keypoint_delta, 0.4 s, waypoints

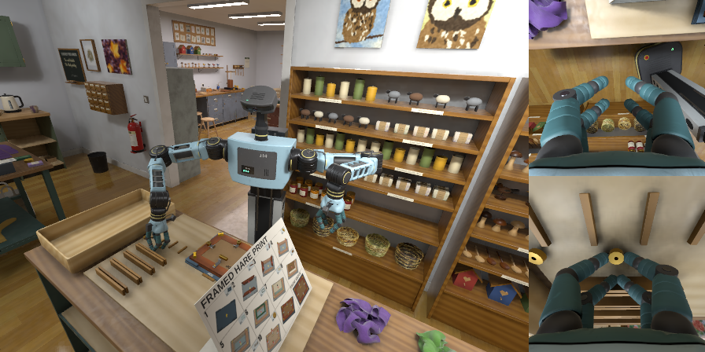R -443 756 851, -11 98 -18, 85 0 -53, 17, tips 18 -17 130, 19 16 131, -19 7 131, -19 -6 131. L 275 575 793, 0 100 0, -82 0 58, 21, tips 18 19 131, 19 -19 131, -19 -19 131, -19 19 131. Base. Camera 787, 2 42 91, 100 -4 0

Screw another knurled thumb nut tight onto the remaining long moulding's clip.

R501498500513500491483501509t500513494i500478489m500479487r500521487 L500500500503500498496500503t500500500i500500500m500500500r500500500 B499500500
